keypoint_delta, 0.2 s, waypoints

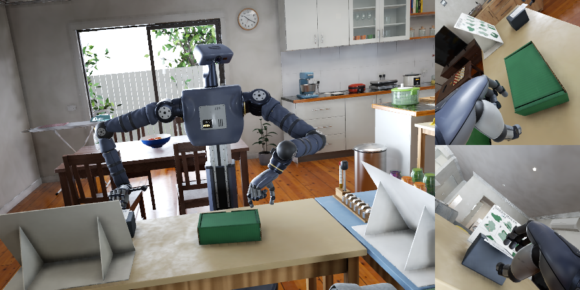R -484 580 1519, 10 53 -84, 6 -85 -53, 36, tips 15 21 125, 21 72 125, 4 73 125, -12 73 122, -28 75 109. L 120 517 1276, 0 100 0, 99 0 15, 41, tips 15 -8 124, 15 -85 125, 6 -43 74, -10 -40 66, -21 -39 60. Base. Camera 659, -2 21 98, 100 9 0

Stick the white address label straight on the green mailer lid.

R502503479501496497501503502t499500499i500500500m500500500l500500500 L500500500495500499504500501t500500500i500500500m500500500l500500500 B500500500
